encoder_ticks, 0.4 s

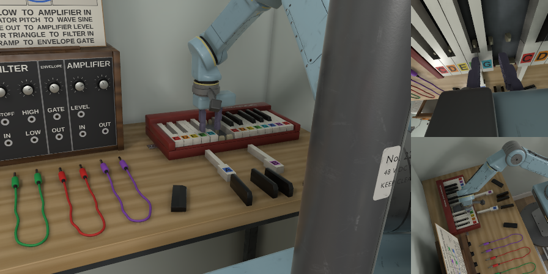R joints 19 50 24 86 -39 57 -4, 646 -55 59, 0 0 -100, 2 -100 0, 31. Torso joints 494. Camera -220 361 415, 84 -41 -37, -42 -91 4
2270,2621,2315,3022,1604,2699,1999,31,494

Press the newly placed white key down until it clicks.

2247,2615,2276,3020,1573,2700,2021,31,494
